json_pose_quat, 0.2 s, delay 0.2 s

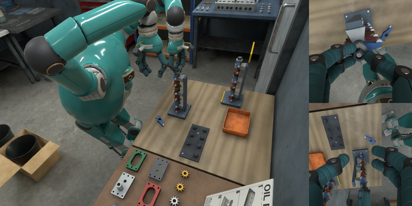R 330 -252 381, 1 0 -100, -91 41 -1, 34, tips 0 -26 146, 12 25 147, -12 25 147. L 409 -72 277, 0 0 -100, -57 -82 0, 10, tips 0 13 145, 12 -14 146, -12 -14 147. Base. Camera 431 -844 780, -14 72 -68, 99 9 -10
{"right": {"position": [0.330, -0.252, 0.381], "rotation": [0.004, -0.545, 0.838, -0.002], "gripper": 0.034, "thumb": [0.000, -0.026, 0.146], "index": [0.012, 0.025, 0.147], "middle": [-0.012, 0.025, 0.147]}, "left": {"position": [0.409, -0.072, 0.277], "rotation": [0.001, 0.954, -0.300, -0.002], "gripper": 0.010, "thumb": [0.000, 0.013, 0.145], "index": [0.012, -0.014, 0.146], "middle": [-0.012, -0.014, 0.147]}, "base": [0.000, 0.000, 0.000]}

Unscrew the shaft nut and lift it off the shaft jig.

{"right": {"position": [0.330, -0.252, 0.382]}, "left": {"position": [0.411, -0.072, 0.278], "rotation": [0.000, 0.988, 0.155, -0.001], "gripper": 0.000, "thumb": [0.000, 0.002, 0.140], "index": [0.012, -0.005, 0.144], "middle": [-0.012, -0.003, 0.143]}}
